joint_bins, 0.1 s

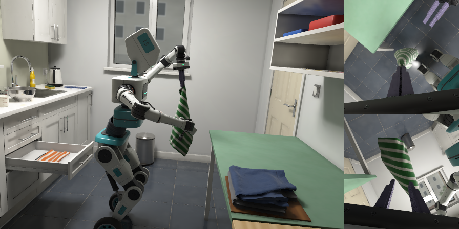R joints 75 63 -94 89 -14 65 -67, 445 -147 913, -8 97 -24, -82 8 57, 40. L joints 136 25 -93 90 124 -103 24, 407 97 1156, 15 1 -99, -67 -73 -11, 2. Torso joints 286. Base. Camera 434 -1923 1353, -4 98 -20, 100 6 7

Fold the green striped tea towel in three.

129 129 127 130 131 126 142 80 129 127 126 127 129 128 139 7 128 128 128 128
